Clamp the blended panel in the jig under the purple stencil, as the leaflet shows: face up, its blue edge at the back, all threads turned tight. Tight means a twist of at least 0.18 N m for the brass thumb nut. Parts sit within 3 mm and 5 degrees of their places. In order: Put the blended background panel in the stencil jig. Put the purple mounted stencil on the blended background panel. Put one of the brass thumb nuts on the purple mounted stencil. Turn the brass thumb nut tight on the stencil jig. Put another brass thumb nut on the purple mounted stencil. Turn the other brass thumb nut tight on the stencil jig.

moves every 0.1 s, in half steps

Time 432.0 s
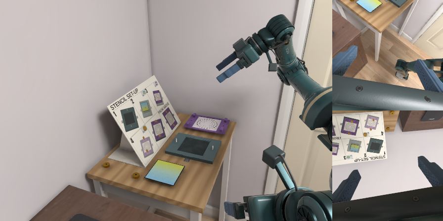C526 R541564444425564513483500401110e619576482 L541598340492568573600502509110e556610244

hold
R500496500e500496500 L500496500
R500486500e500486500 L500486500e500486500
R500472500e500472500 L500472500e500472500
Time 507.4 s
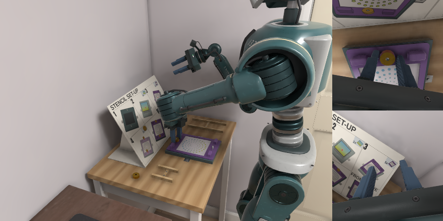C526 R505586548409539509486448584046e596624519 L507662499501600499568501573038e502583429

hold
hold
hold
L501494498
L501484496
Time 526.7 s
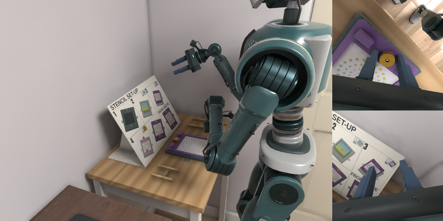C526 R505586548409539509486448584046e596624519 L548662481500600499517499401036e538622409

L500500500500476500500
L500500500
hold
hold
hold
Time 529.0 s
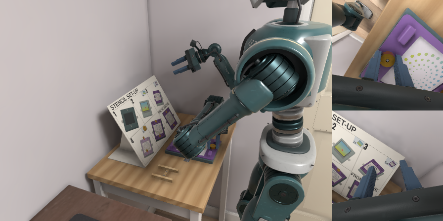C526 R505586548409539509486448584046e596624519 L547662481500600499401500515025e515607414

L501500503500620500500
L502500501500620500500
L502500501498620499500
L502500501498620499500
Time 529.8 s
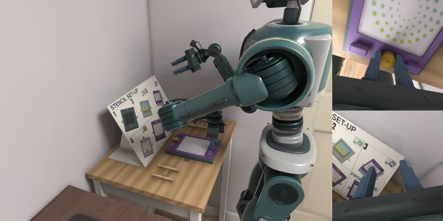C526 R505586548409539509486448584046e596624519 L546662481500600499537501593025e503589423

L501502496498618499500e486456527
L501502496498620499500
L501502496497620501500
L501502496497620501500
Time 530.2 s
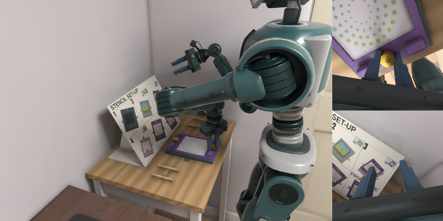C526 R505586548409539509486448584046e596624519 L547662481500600499596500529025e500580429

L501502496497620501500
L500502494497620501500
L500502494497592501500
L500502494497546501500
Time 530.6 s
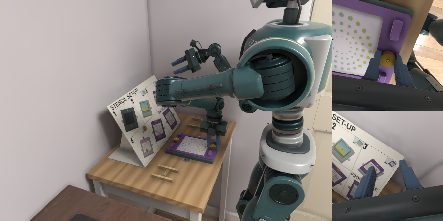C526 R505586548409539509486448584046e596624519 L547662481500600499590500456025e500573433

hold
hold
L501502496497498501511
L501500498497490501500
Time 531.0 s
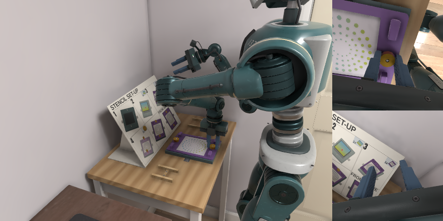C526 R505586548409539509486448584046e596624519 L547662481500600499589499455030e500573434

L501500498499448502500
L499498502500404500500
L499500502500384500500
L499500502499382502500
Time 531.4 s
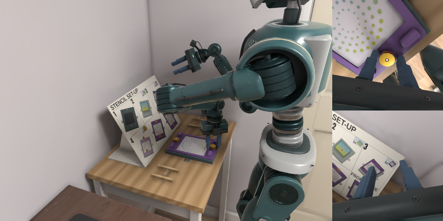C526 R505586548409539509486448584046e596624519 L547662481500600498597500523036e500578431

L500500500499380502500
L499500502502380501500
L499500502502380501500
L500500500499380502500
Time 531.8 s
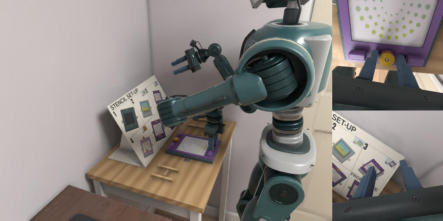C526 R505586548409539509486448584046e596624519 L547662481500600498542501591036e502587425

L500500500499380502500e513534481
L500500500502382501500
L500500500502382501500
L500500500500380500500
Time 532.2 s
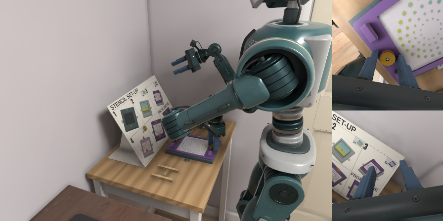C526 R505586548409539509486448584046e596624519 L547662481500600499456501590036e505595421

L500500500500380500500
L500500500499380502500
L500500500501380503500
L500502500502380501500
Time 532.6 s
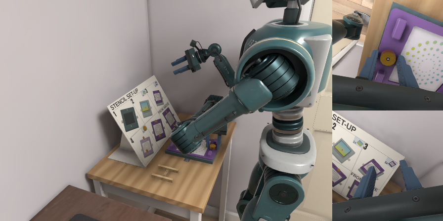C526 R505586548409539509486448584046e596624519 L547662481500600499402500521036e512605416

L501502498502382501500e536538483
L501500498500382500500
L500500500500380500500
L500500500502380501500
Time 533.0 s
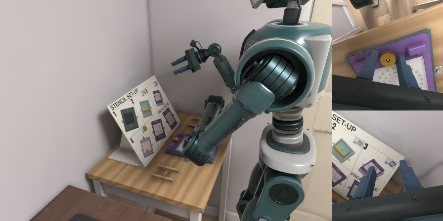C526 R505586548409539509486448584046e596624519 L547662481500600498423499436036e521613412

L502500501502380501500
L502500501500382500500e556530492
L500502500499382502500
L500502500501388503500
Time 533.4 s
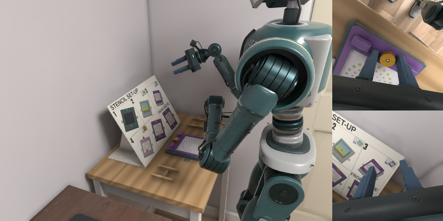C526 R505586548409539509486448584046e596624519 L548662481500600498501498400036e534620410

L501500498502430501500
L501500498500476500500
hold
L499500502
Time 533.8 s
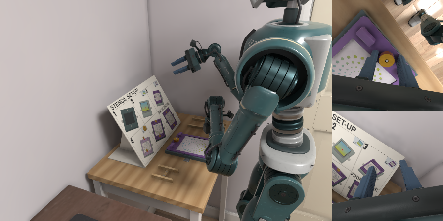C526 R505586548409539509486448584046e596624519 L548662481500600498521498402036e540623409

L499500502500502500464
hold
hold
hold
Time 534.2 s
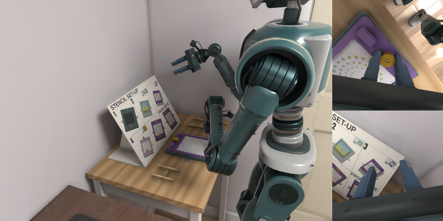C526 R505586548409539509486448584046e596624519 L548662481500600498521498402026e539623409

L501498498500508500500
L500498500500550500500e466488501
L500498500500594500500
L500498500500616500500
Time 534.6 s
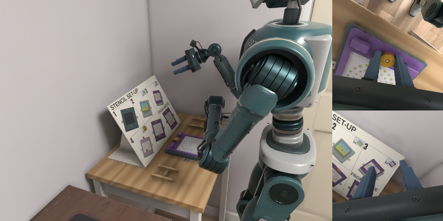C526 R505586548409539509486448584046e596624519 L548662481500600499485499401025e533620410

L499498502500620500500
L499498502498620499500e438462515
L499498502498620499500
L501498504500620500500
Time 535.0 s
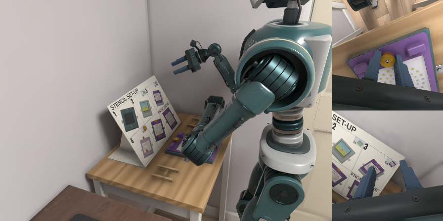C526 R505586548409539509486448584046e596624519 L547662481500600498413499450025e520613412

L501498504500620500500
L501498504500620500500
L501498504500620500500
L502498505500620500500
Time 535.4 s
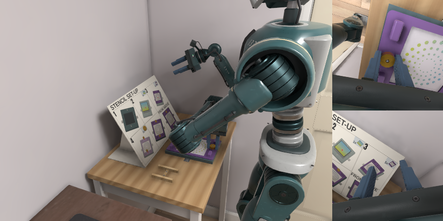C526 R505586548409539509486448584046e596624519 L547662481500600498412500547025e511604416

L502498505500620500500e467452529
L502498505498620499500
L505498504498620499500
L505498504499620497500
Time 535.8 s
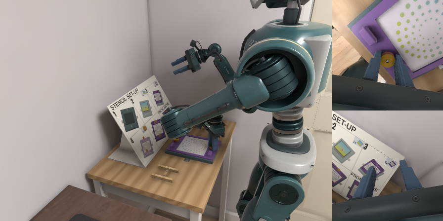C526 R505586548409539509486448584046e596624519 L546662481499600499481501598025e505594421

L506498502499620497500
L506498502498620499500
L504498501498620499500
L504498499498620499500
